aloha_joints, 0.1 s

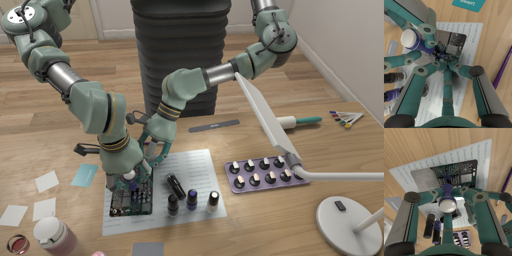R joints 74 29 -85 68 -128 96 55, 595 -199 48, -1 7 -100, -71 70 5, 22, tips 0 -20 145, 16 9 145, -16 9 145. L joints 67 4 -98 84 -158 57 -59, 536 -163 21, 42 -48 -77, -77 -63 -3, 6, tips 0 11 147, 10 -6 146, -9 -6 146. Torso joints 346. Camera 943 -128 607, -66 15 -74, 17 98 4
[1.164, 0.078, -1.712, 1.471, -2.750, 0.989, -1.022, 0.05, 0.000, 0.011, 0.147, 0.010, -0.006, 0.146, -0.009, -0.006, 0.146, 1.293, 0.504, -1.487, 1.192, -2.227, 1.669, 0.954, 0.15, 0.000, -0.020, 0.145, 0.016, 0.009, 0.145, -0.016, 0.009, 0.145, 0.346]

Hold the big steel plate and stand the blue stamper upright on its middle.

[1.161, 0.078, -1.712, 1.467, -2.748, 0.987, -1.023, 0.09, 0.000, 0.012, 0.147, 0.010, -0.006, 0.147, -0.017, -0.007, 0.150, 1.277, 0.493, -1.486, 1.166, -2.227, 1.651, 0.947, 0.05, 0.000, -0.011, 0.141, 0.005, 0.003, 0.140, -0.005, 0.003, 0.140, 0.346]
